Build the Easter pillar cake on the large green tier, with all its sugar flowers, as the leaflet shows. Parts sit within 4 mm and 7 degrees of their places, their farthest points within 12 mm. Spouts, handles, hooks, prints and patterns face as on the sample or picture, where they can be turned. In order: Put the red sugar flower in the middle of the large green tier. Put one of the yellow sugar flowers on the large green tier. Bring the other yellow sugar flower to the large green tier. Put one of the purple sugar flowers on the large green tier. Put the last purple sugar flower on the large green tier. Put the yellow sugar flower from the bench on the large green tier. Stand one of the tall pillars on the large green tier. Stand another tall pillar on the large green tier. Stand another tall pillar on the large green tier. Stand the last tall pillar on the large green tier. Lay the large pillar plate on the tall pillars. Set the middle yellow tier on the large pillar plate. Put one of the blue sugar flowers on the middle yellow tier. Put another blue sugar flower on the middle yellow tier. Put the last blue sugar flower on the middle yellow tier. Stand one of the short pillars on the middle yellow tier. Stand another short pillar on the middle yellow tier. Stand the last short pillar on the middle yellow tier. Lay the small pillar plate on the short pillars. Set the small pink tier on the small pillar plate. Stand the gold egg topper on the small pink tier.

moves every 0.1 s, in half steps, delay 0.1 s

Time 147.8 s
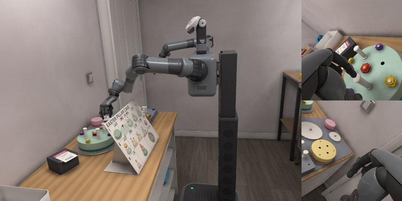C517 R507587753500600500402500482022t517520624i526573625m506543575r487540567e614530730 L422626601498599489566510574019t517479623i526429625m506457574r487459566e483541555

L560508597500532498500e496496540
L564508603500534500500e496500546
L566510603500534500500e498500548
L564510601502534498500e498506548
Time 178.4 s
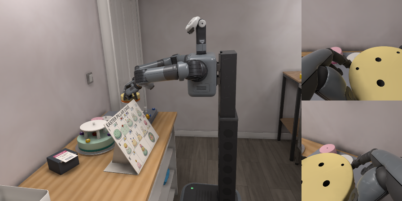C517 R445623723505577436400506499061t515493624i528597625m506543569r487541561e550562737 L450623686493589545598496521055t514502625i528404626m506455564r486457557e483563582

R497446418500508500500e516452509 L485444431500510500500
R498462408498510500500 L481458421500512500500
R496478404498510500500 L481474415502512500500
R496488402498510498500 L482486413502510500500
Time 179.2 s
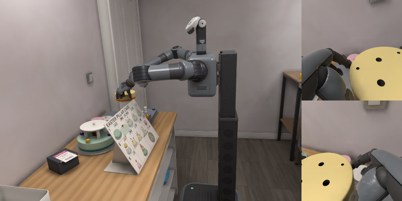C517 R442611688496577436401506513061t517493623i528597625m506543569r487541561e552546737 L442612650500589545600496508055t515502624i528405626m506455564r486457557e484553545

R484490403500510502500 L471492417502510500500t505489502e533480431
R486492405498508500500 L471494419502510500500
R484492405496508500500 L469492421500510500500
R480494407498510502500 L467490421500510500500
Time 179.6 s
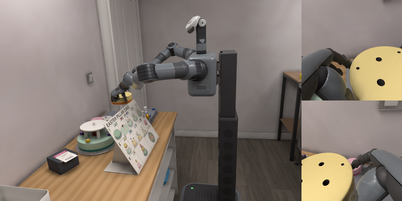C517 R438610669492577437402506520061t517493623i528597625m506543569r487541561e543539731 L435611631503589545600496501055t515502625i528405626m506455564r486457557e491549529

R476492407498510502500 L463490420500510500500
R474492405498510502500 L461490420500510500500
R472492405498508502500t503505502i499494502e450530460 L459492420502510500500
R472492407498508500500e446520452 L457492422502510500500e525478479
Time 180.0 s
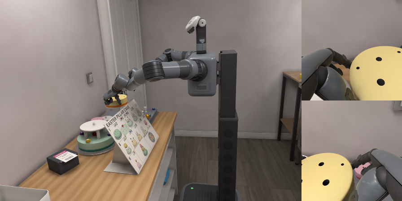C517 R432610651487577438404506527061t517493623i528597625m506543569r487541561e535550727 L427610613507589544600496493054t515501625i528405626m506455564r486457557e499546518

R470490407500510500500e446518446 L457490424500510500500
R468490409500510502500e446520440 L455488426500510500500e508488494
R466492411498508502500e449518434 L453490428502510500500e508488496
R464492410498508502500e451516428 L451490428502512500500e502494500
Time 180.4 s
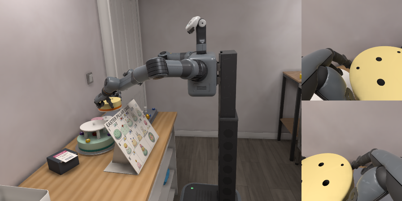C517 R425608633483577439406506534061t517493624i528597626m506543569r487541561e524554716 L417609596510589544599496486054t515501625i528405626m506455564r486457557e503542515

R462492410500510502500e453514420 L449490428500512502500e494506504
R460492410500510502500e458512414 L449492430500510500500t504491501i499510501e490512508
R462494412500510502500e464510410 L447496434500512500500
R465496419500512502500 L448498440500514500500
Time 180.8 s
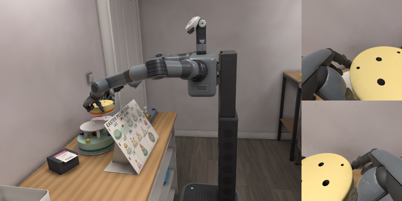C517 R416608615479577440409506541061t517493624i528597626m506543569r487541561e514556699 L405608579513589543598496479054t516501625i528405626m506455564r486457557e503543515

R471502431498510502500 L460504452502512500500
R476508445498506502500 L471508465
R482516457 L481516475500504500500
R485522465 L485522481
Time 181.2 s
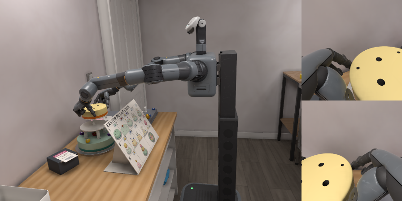C517 R409609603475577441412506546061t517493624i528596626m506543569r487541561e509560683 L396610567515589543596497473054t516501625i528405626m506455564r486457557e498549519

R489530474 L490528490
R493532482 L496530498
R498520488e499506482 L502520504
Re500498492 L504506508
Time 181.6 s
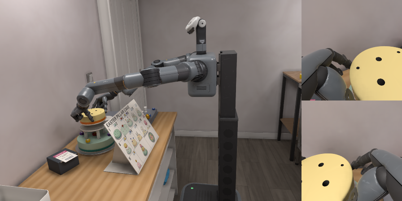C517 R407616599475577441412506546061t517493624i528596626m506543569r487541561e509564675 L394617563516589542596496473054t516501625i528405626m506455564r486457557e495553522

Rt502506501i499495500
hold
hold
R502506496500500502500 L504502512502502502500
